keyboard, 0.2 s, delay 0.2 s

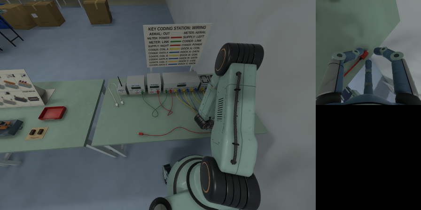R 441 719 278, 74 67 8, 42 -36 -83, 30, tips 0 -23 147, 20 12 147, -20 12 147. Base. Head -11 56. Camera 767, 0 83 55, 100 0 0

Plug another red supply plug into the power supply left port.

> d3 f8 s3
